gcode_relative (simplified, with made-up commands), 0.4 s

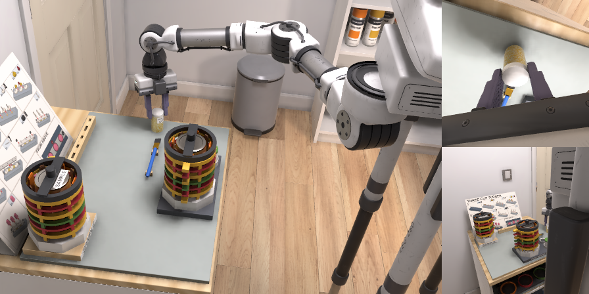R 734 -336 76, -7 13 -99, -87 -50 0, 37. Base. Camera 513 894 1005, 2 -77 -64, -99 -9 8

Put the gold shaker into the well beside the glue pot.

G91 G1 X-28.9 Y35.4 Z37.8 A0.0 B0.0 C0.0 S0.1
